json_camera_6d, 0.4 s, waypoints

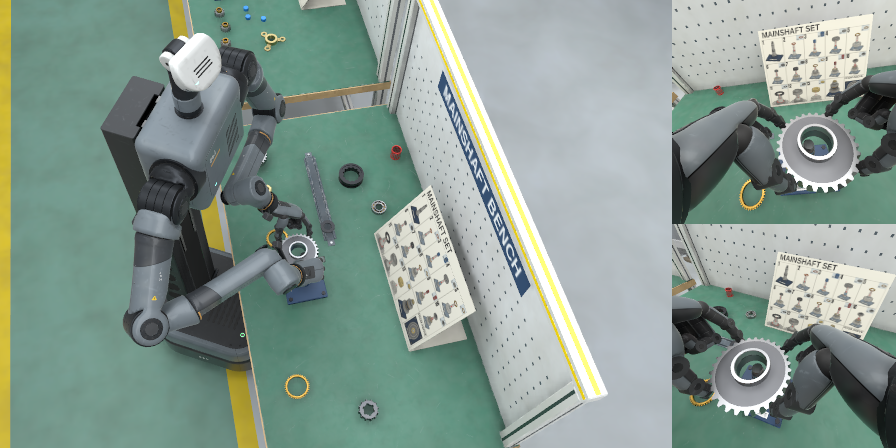R -92 121 1880, -27 4 96, 96 -10 27, 50, tips 8 2 123, 28 93 125, 6 45 63, -14 42 57. L -126 41 1922, 5 82 56, -86 32 -39, 48, tips 6 -4 123, 28 -92 125, 6 -45 64, -13 -42 57. Base. Camera 1922, 6 -48 -87
{"right": {"position": [-0.092, 0.121, 1.880], "rotation": [-0.110, -0.994, 0.009, 0.958, -0.103, 0.269], "gripper": 0.050, "thumb": [0.008, 0.002, 0.123], "index": [0.028, 0.093, 0.125], "middle": [0.006, 0.045, 0.063], "ring": [-0.014, 0.042, 0.057]}, "left": {"position": [-0.126, 0.041, 1.922], "rotation": [0.506, 0.464, -0.727, -0.861, 0.324, -0.392], "gripper": 0.048, "thumb": [0.006, -0.004, 0.123], "index": [0.028, -0.092, 0.125], "middle": [0.006, -0.045, 0.064], "ring": [-0.013, -0.042, 0.057]}, "base": [0.000, 0.000, 0.000]}

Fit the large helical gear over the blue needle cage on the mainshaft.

{"right": {"position": [-0.086, 0.106, 1.888], "rotation": [-0.124, -0.992, -0.023, 0.949, -0.125, 0.289], "gripper": 0.036, "thumb": [0.017, 0.020, 0.124], "index": [0.027, 0.072, 0.125], "middle": [0.006, 0.045, 0.064], "ring": [-0.013, 0.042, 0.057]}, "left": {"position": [-0.112, 0.041, 1.919], "rotation": [0.500, 0.453, -0.738, -0.865, 0.310, -0.396], "gripper": 0.033, "thumb": [0.017, -0.023, 0.124], "index": [0.026, -0.071, 0.125], "middle": [0.006, -0.044, 0.064], "ring": [-0.013, -0.042, 0.057]}, "base": [0.000, 0.000, 0.000]}
